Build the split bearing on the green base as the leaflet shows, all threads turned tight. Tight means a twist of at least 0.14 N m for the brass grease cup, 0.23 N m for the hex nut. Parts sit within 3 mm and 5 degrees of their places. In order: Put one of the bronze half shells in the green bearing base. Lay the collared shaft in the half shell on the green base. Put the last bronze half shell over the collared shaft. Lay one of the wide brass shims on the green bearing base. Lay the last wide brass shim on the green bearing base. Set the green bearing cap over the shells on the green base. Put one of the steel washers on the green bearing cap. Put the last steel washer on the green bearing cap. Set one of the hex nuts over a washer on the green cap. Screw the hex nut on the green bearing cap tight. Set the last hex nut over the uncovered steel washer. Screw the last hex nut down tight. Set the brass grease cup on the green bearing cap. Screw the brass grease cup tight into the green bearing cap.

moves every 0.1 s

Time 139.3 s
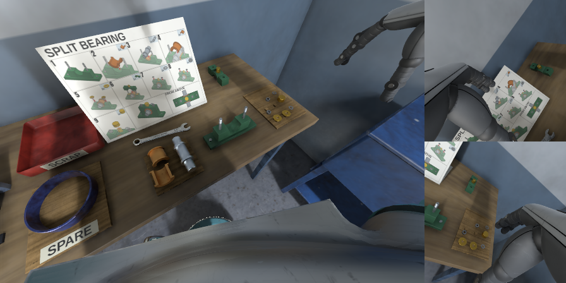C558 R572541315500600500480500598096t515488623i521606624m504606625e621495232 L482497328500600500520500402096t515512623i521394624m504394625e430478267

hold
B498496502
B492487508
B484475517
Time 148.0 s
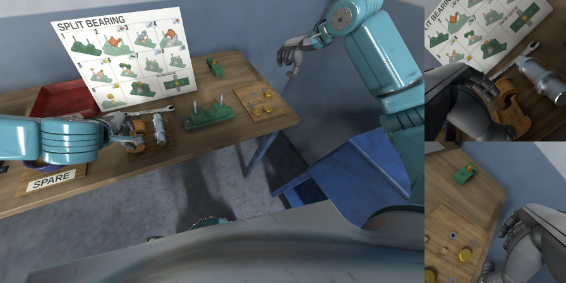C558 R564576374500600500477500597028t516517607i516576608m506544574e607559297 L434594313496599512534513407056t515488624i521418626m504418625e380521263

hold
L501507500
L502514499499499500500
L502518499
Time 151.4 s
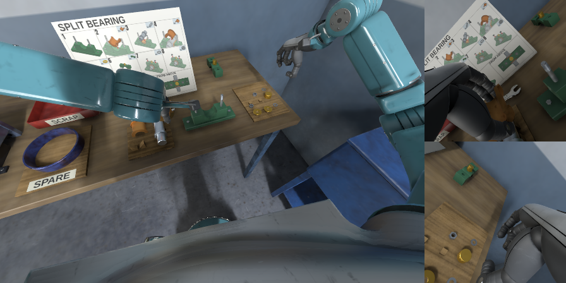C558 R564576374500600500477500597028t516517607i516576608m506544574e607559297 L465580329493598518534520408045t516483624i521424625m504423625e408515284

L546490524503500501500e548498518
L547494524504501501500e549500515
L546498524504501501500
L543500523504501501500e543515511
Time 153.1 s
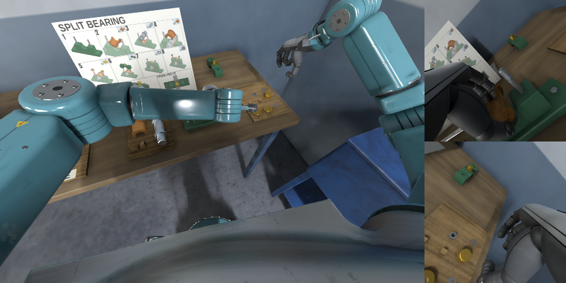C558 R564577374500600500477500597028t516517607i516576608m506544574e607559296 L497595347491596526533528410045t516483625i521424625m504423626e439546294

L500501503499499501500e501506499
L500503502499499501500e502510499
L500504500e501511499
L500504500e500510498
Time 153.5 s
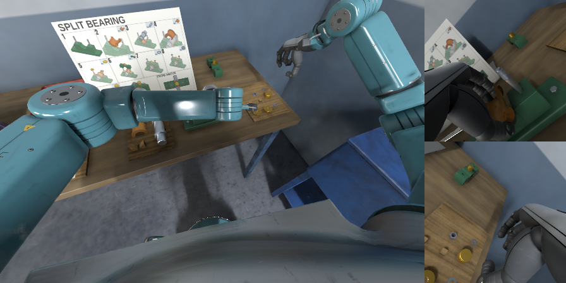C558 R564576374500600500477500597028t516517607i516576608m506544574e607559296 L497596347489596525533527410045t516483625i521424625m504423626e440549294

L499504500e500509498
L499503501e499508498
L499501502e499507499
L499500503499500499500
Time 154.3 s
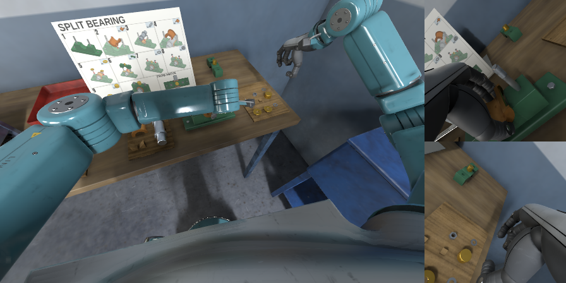C558 R564576374500600500477500597028t516517607i516576608m506544574e607559297 L497599348493598516534518408045t516483625i521424625m504423626e439553293

L500505500495500498500
L500505500
L500505499
L500504499500500500500
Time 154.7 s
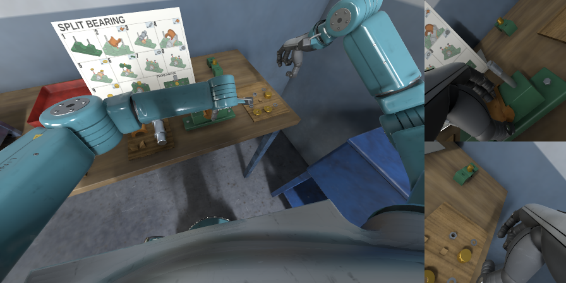C558 R564576374500600500477500597028t516517607i516576608m506544574e607559296 L497601348495599509534510407045t516483625i521424625m504423626e439554293

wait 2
L501501500t500489498i500507499m500504499
Lt500498500i500501500m500501500
Lt500501500i500499500m500499500
Lt500501500i500499500m500498500
Lt501502500i500498500m500498500
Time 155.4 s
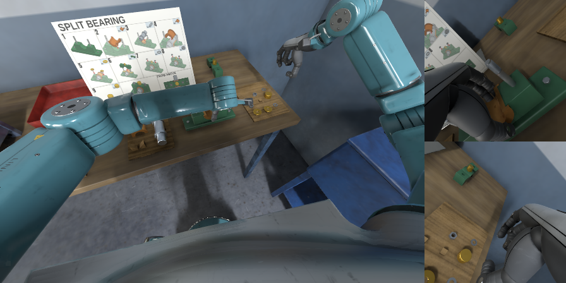C558 R564576374500600500477500597028t516517607i516576608m506544574e607559297 L497602348495599509534510407049t515485625i521422625m503421626e439554292

Lt501502500i500498500m500498500
Lt500505500i500495500m500496500
Lt500504500i500496500
Lt500502500i500498500
Lm501499500
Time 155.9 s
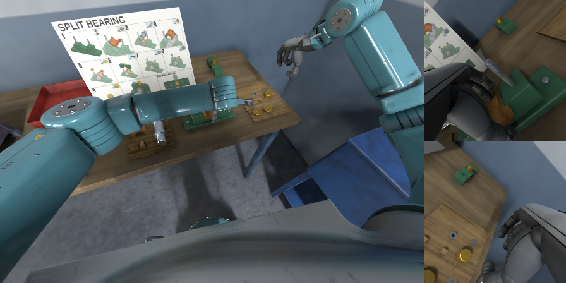C558 R564576374500600500477500597028t516517607i516576608m506544574e607559297 L497602348495599509534510407057t515489625i521417625m503417626e439554293

L500496500t500504500i500496500m501496500
L500487500
L499475500
L499463500e498470505
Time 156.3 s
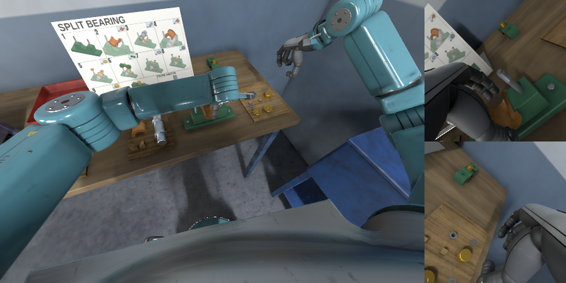C558 R564576374500600500477500597028t516517607i516576608m506544574e607559297 L497596348495599509534510407064t515493625i521414625m504414626e439552293

L497456499499501500500t500504500i500496500m500496500e495458506
L489456496499503500500t500510500i500490500m500490500e483458503
L477465491498506500500t500514500i500486500m500486500e468472499
L463481486497511499500t500515499i500486499m500485500e451488493
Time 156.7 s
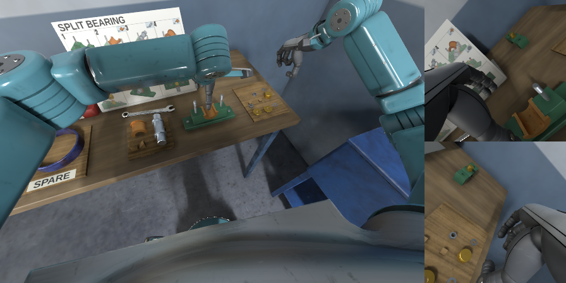C558 R564576374500600500477500597028t516517607i516576608m506544574e607559296 L490578345496600508528508404090t515505625i521400626m504401626e432536294

L455494482497514499500t500510498i500491498e440499487
L452501480497515499500i500496499e439503481
L453505481496515500500e440510475
L454507482496514500500
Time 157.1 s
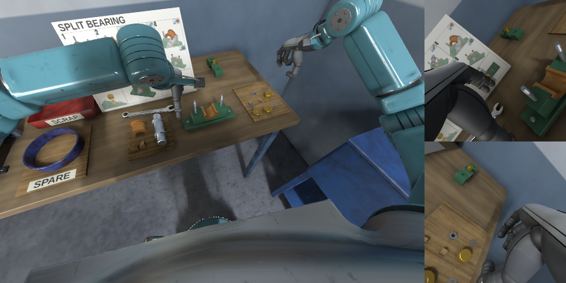C558 R564576374500600500477500597028t516517607i516576608m506544574e607559297 L470579337499600504506504400096t515513623i521394624m504394626e406538286

L455511482497513499500
L458515483497513499500
L464519485497512500500
L475522490498508500500
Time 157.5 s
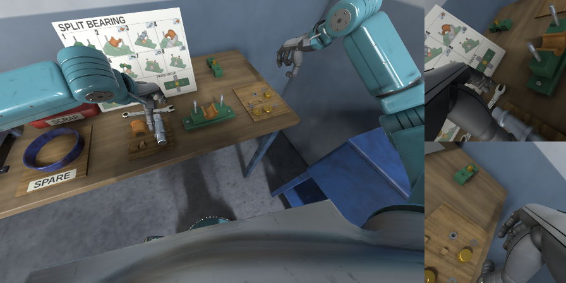C558 R564576374500600500477500597028t516517607i516576608m506544574e607559297 L453586330500600500488500401096t515513623i521394624m504394626e387542272

L486524494
L493522497
L497517499
hold
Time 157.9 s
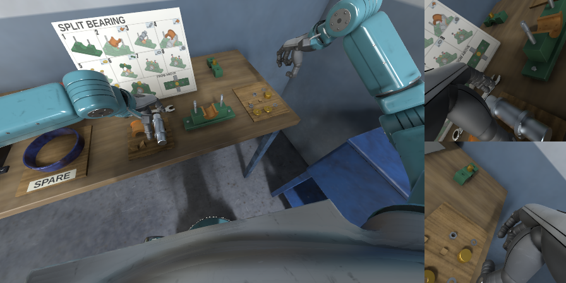C558 R564576374500600500477500597028t516517607i516576608m506544574e607559297 L451594329500600500487500401096t515513623i521394624m504394626e383547268

hold
L501500501
hold
L500500500
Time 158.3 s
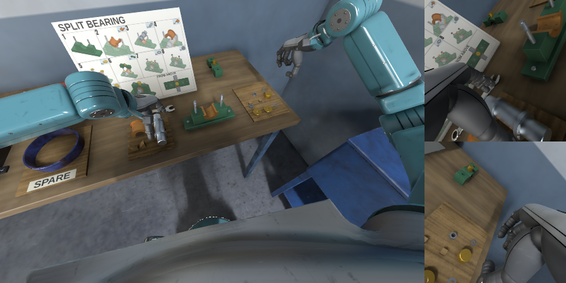C558 R564576374500600500477500597028t516517607i516576608m506544574e607559297 L451594329500600500487500401096t515513623i521394624m504394626e384547268

Li498500500m500510500
Li496500500m500537491
Li495500500m501555468
Li496500500m502546453
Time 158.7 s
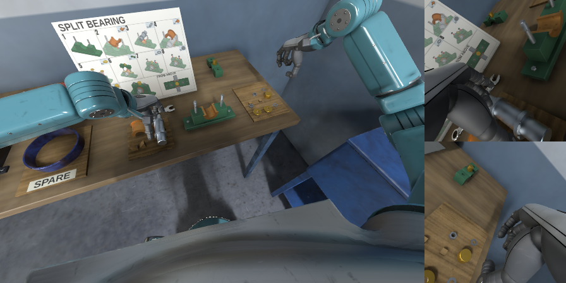C558 R564576374500600500477500597028t516517607i516576608m506544574e607559297 L451594329500600500487500401079t515513623i517394624m504444605e384547268

Lm502523461
Lm501506480
hold
Lm500500498
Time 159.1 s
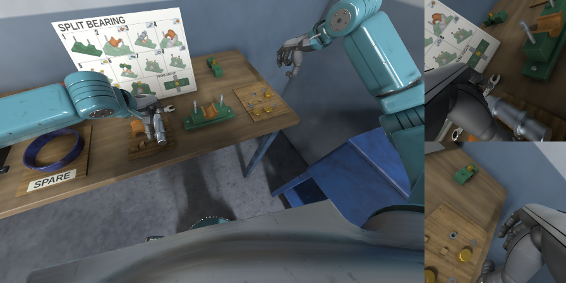C558 R564576374500600500477500597028t516517607i516576608m506544574e607559297 L451594329500600500487500401072t515513623i516394624m506456575e384547268

L500502500
L500507500e500500500
L500512500
L500515500
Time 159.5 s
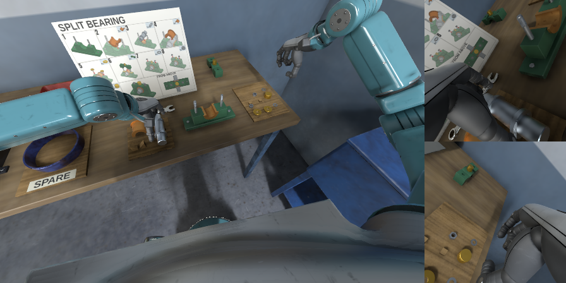C558 R564576374500600500477500597028t516517607i516576608m506544574e607559297 L451597329500600500487500401072t515513623i516394624m506456575e384548268

L500515500
L500513500
L500509500
L501505500
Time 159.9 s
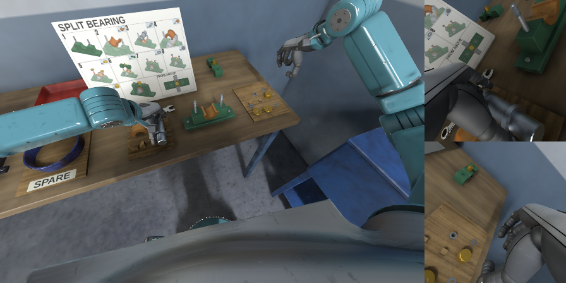C558 R564576374500600500477500597028t516517607i516576608m506544574e607559297 L451602329500600500487500401072t515513623i516394624m506456575e384551267

hold
hold
Lt500496502i500510502
Lt500490502i500515502
Lt500488501i500515501
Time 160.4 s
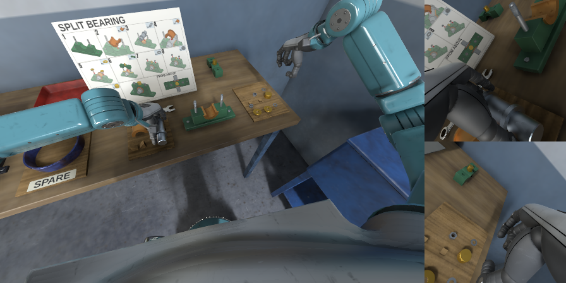C558 R564576374500600500477500597028t516517607i516576608m506544574e607559297 L451603329500600500487500401063t515508624i516404626m506456575e384551267

Lt500487500i500510500
Lt500489500i499498500
Lt501492501i500509500m500500499
Lt502481501i501523499m500500497
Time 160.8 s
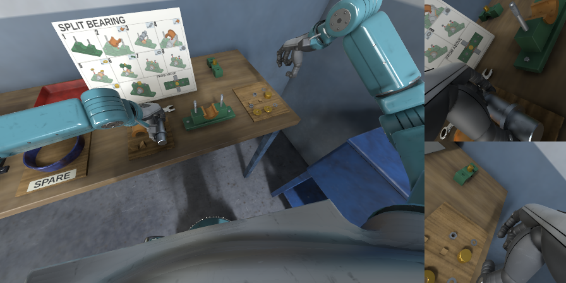C558 R564576374500600500477500597028t516517607i516576608m506544574e607559297 L451603329500600500487500401050t513498624i515409626m506456574e384551267

L500500500t503469499i503535496
Lt503467498m500500497
Lt503466497i503535495m500500497
Lm500500497
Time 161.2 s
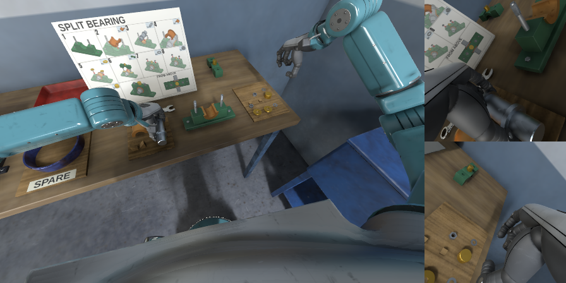C558 R564576374500600500477500597028t516517607i516576608m506544574e607559297 L451602329500600500487500401047t514496625i515411626m506456570e384551267

Lm500500497
Lm500500497
L501498499
L501494499m500500497
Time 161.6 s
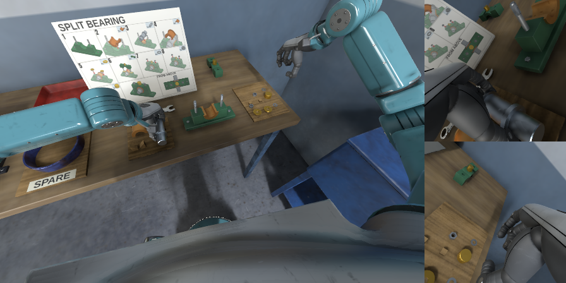C558 R564576374500600500477500597028t516517607i516576608m506544574e607559296 L451602329500600500487500401047t514496625i515412626m506456567e384551267

L501486500
L502475501t502468496m500500497
L507467503
L518459507502500500500e512479517
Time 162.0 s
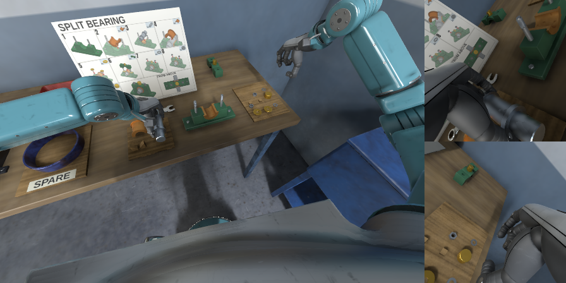C558 R564576374500600500477500597028t516517607i516576608m506544574e607559296 L452595329500600500487500401048t514497625i515412626m506456563e385548269

L527458511503500501500e520479524
L534461513503501501500e527481527
L538467515503501501500e532484528
L541473516503500501500e537485528
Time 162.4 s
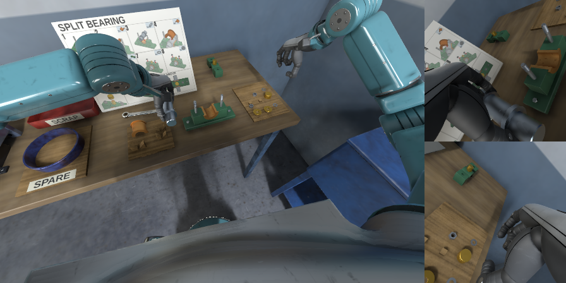C558 R564576374500600500477500597028t516517607i516576608m506544574e607559296 L465580335499600504486504401048t514497625i515413626m506456563e395540279

L544480517504500502500e540488526
L546487517504501502500t502468497i502533495m500499500e543492523
L546494517504501501500e543495519
L543499516504500501500e540498515
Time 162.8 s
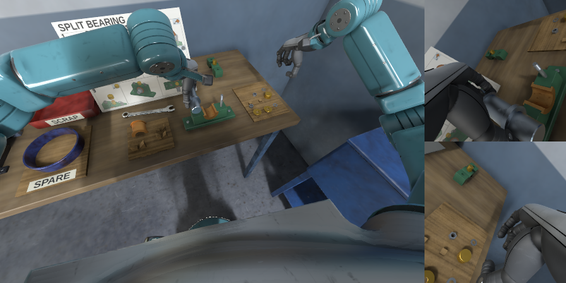C558 R564576374500600500477500597028t516517607i516576608m506544574e607559296 L485575342496600508485508401048t514497625i514413626m506455563e413536290

L536505514504500501500e535502511
L525513509503500501500e524507506
L514520505e514511503
L505526502e504514500
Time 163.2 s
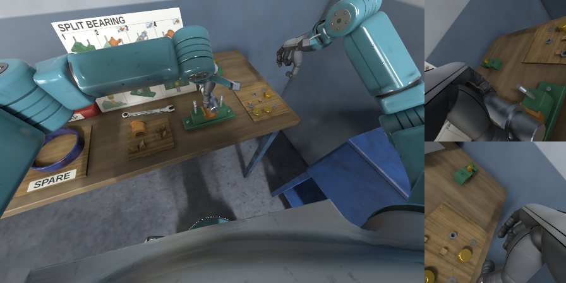C558 R564576374500600500477500597028t516517607i516576608m506544574e607559296 L496581347495599512486511402048t514497625i514413626m506455563e425539293

L501525500e500514499
L500520499e497512498
L500513499e499508499
L500506499e499503499
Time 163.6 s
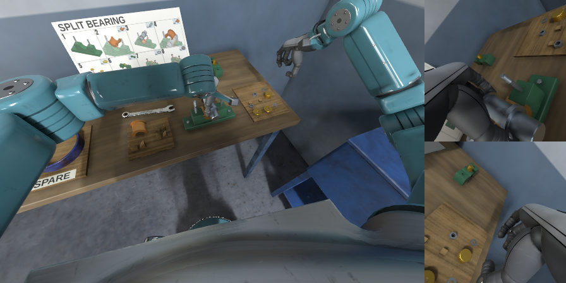C558 R564576374500600500477500597028t516517607i516576608m506544574e607559296 L496590347495599512485511402048t514497625i514413626m506455563e425545293

Le499499500
hold
Lt500468497i504532495
hold
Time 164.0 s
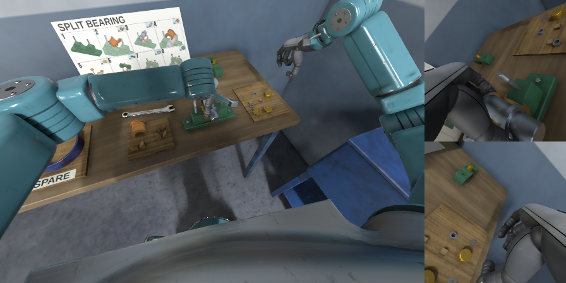C558 R564576374500600500477500597028t516517607i516576608m506544574e607559296 L496591347495599512485511402048t514497625i515413626m506455563e425545292

hold
L500496500
hold
hold
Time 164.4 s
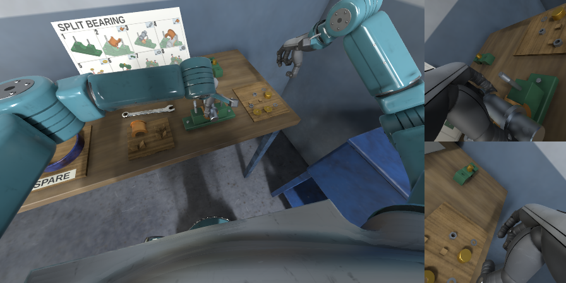C558 R564576374500600500477500597028t516517607i516576608m506544574e607559296 L496591347495599512485511402048t512497624i517413626m506455563e425544293

L500497499
Lt503469497
hold
L500498500500499500500
L500499499501497500500
L500501499501497500500t503469498i501530496
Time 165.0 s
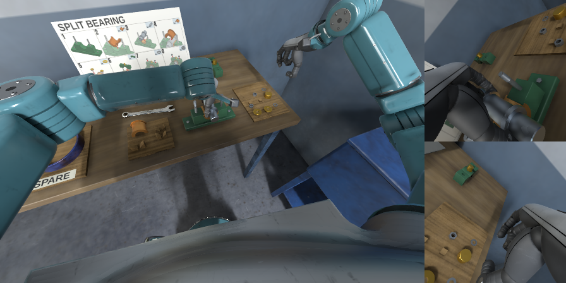C558 R564576374500600500477500597028t516517607i516576608m506544574e607559296 L496591347495599513487512402049t513498624i517413626m506455563e426545293

L500502499
L500502500
L500502500
L499501501t503465497i502532495
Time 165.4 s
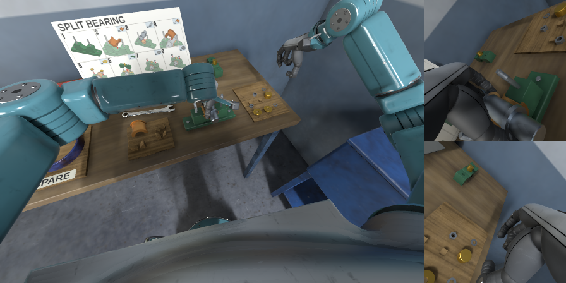C558 R564576374500600500477500597028t516517607i516576608m506544574e607559296 L496593347495599513488512401049t514498625i516413626m506455563e426546293

L499499502
L499497502499500500500
L499497501497500499500i502533494
L499499502494500498500
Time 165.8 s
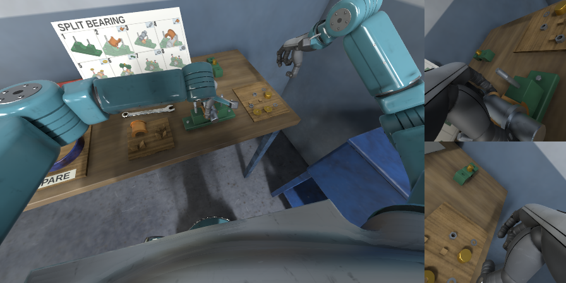C558 R564576374500600500477500597028t516517607i516576608m506544574e607559296 L496594348495599511489510401049t514498625i516413626m506455563e426546292

L499502502490500496500
L500502502491500496500
L500501500t502466497i502532495
L500501499499500500500
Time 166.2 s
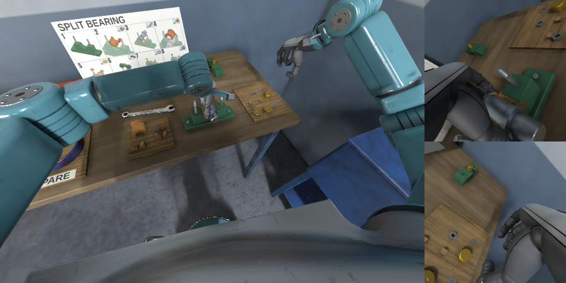C558 R564576374500600500477500597028t516517607i516576608m506544574e607559296 L496596348499600500489500401049t514498625i515413626m506455563e426547292

L500502499
L500503499
hold
L500501499t503467497
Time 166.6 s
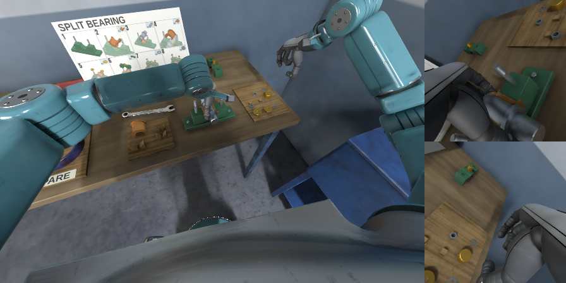C558 R564576374500600500477500597028t516517607i516576608m506544574e607559297 L496597348499600500489500401049t513498625i515413626m506455563e426548292

hold
hold
L500497500
hold
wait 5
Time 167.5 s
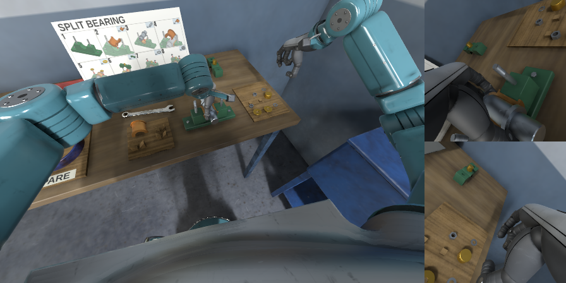C558 R564576374500600500477500597028t516517607i516576608m506544574e607559296 L496597348499600500489500401049t514498625i515413626m506455563e426548292

hold
L500500499t502475499i502524498
Lt501492500i501508500
Lt500501500i500499500
Lt500501500
Lt500502500i499499500
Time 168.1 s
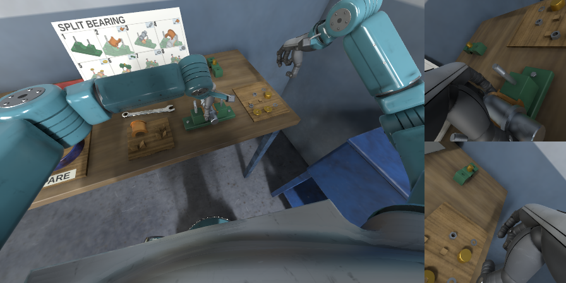C558 R564576374500600500477500597028t516517607i516576608m506544574e607559296 L496597348499600500489500401052t513500624i515411626m506455563e426548292

Lt501502500i500498500
Lt501505500i500493500m500500502
Lt502506500i500491500m500501505
Lm500500506
Lt501500500i500499500m500500506
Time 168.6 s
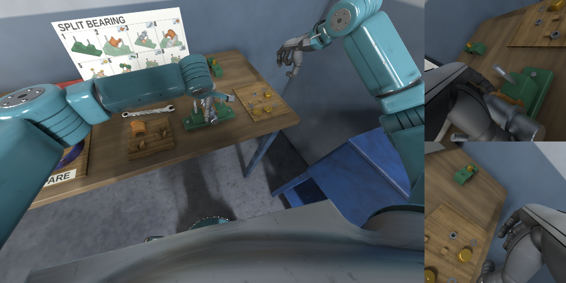C558 R564576374500600500477500597028t516517607i516576608m506544574e607559297 L496597348499600500489500401062t514506624i515402626m506456567e426548292

L500499500i500499500m500500506
L500491501i500499500
L500481501m500501503
L499467500
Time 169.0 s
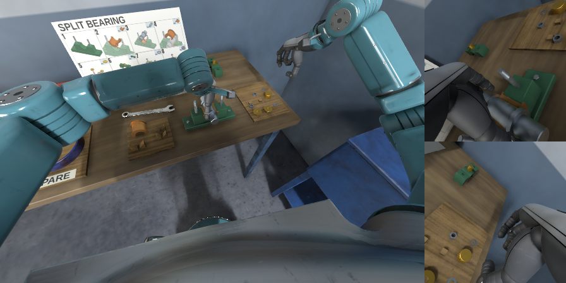C558 R564576374500600500477500597028t516517607i516576608m506544574e607559297 L496593348499600500489500401062t515505624i515400626m506456574e426546293

L494458499500499500500t500497500i500502500
L479464495500495500500t500491500i500508500
L463477491499492500500t500488500i500511500e470486493
L452490489500490500500t500489500i500510500e462493489
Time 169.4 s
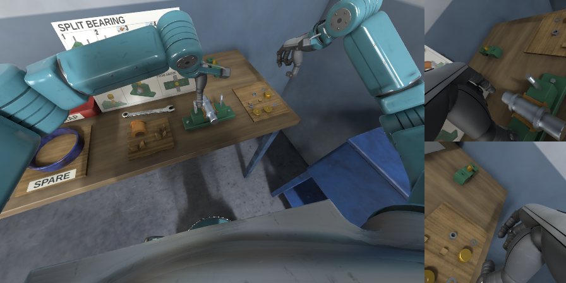C558 R564576374500600500477500597028t516517607i516576608m506544574e607559297 L487578346499600500495500400049t515497624i515409626m506457574e419539292

L449498488500489500500t500495500i500503500e461499486
L449504488500488500500t500497500i500503500e461503483
L449506489499489500500t500498500i500503500
L449510488499489500500
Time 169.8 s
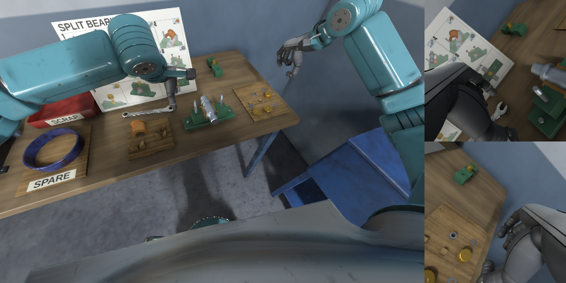C558 R564576374500600500477500597028t516517607i516576608m506544574e607559297 L465579341500600500512500401041t515491624i515414626m506457574e402540284

L450512488500488500500t500497500
L450514489500488500500t500491500i500507500m500500498
L451515489499489500500t500499500i500500499m500499500e470505474
L453516489500489500500t500503500i500499500e474504474
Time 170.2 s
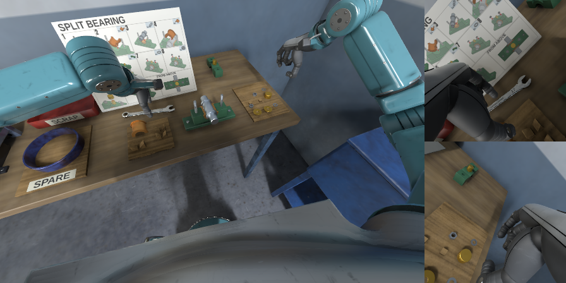C558 R564576374500600500477500597028t516517607i516576608m506544574e607559297 L444585336500600500528500404033t515486624i515419626m506457573e388543273

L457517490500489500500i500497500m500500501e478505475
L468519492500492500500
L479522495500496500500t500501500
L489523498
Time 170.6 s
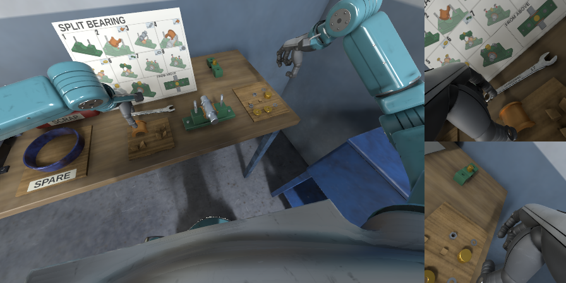C558 R564576374500600500477500597028t516517607i516576608m506544574e607559297 L430593333501600500539500408039t515490624i515416626m506456574e381546264

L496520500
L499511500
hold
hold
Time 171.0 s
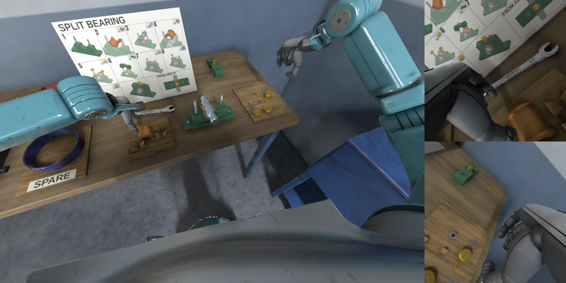C558 R564576374500600500477500597028t516517607i516576608m506544574e607559297 L429598333501600500539500408039t515491624i515416626m506456574e380549263

hold
L504495497
L508491494
L514494489500499501500
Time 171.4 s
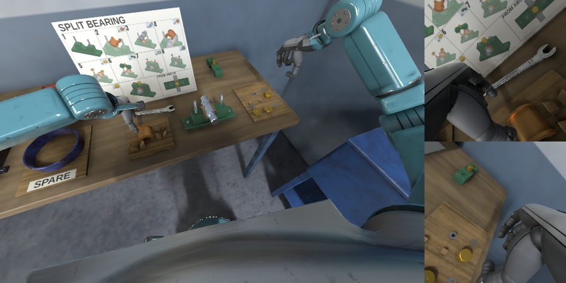C558 R564576374500600500477500597028t516517607i516576608m506544574e607559297 L430597331501600500539500408039t515491624i515416626m506456574e381548264

L518499485
L514505488
L508508493
L503506497
